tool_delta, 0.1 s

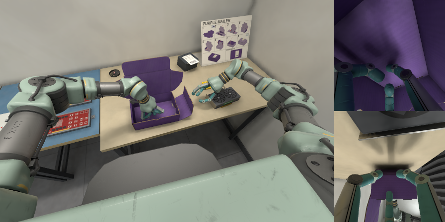R 185 557 489, -70 69 -18, -12 -36 -92, 51, tips 0 -26 147, 23 13 147, -42 24 147. L -73 610 402, 25 97 8, -23 -2 97, 10, tips 0 -1 146, 16 -10 109, -17 -9 108. Base. Head -13 55. Camera 628, 0 82 57, 100 0 0

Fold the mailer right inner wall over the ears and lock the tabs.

R486507529499499501500i500500500m500500500 L503498508501501499507t500512506i500500501m500499500 B500500500 E501500
